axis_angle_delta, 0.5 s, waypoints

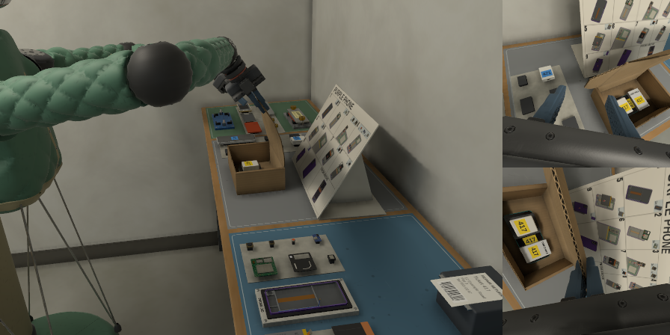R 810 65 246, 56 4 -83, 82 6 56, 4. L 775 296 211, 69 -35 -63, -48 -88 -3, 62. Base. Camera 686 -1261 650, 5 91 -41, 100 -8 -4

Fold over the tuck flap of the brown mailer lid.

right position: -2.0 -0.2 -0.7; rotation: 0.09 -1.00 0.00 12.0; gripper: 0.6
left position: -0.1 0.0 0.1
base: 0.0 0.0 0.0
